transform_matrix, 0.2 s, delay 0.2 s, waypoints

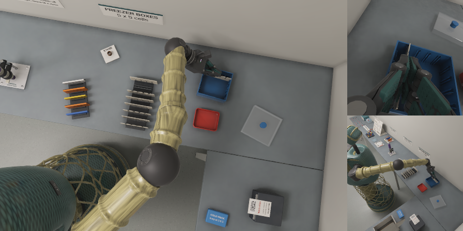R 968 37 870, 50 -61 -62, -78 -63 -1, 1. Camera 625 -121 1907, 8 10 -99, 82 -57 1
matrix: 0.382 -0.779 0.497 0.968 -0.483 -0.627 -0.612 0.037 0.788 -0.006 -0.615 0.870; gripper: 0.001

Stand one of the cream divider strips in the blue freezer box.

matrix: 0.382 -0.779 0.497 0.968 -0.483 -0.627 -0.611 0.036 0.788 -0.006 -0.616 0.860; gripper: 0.000
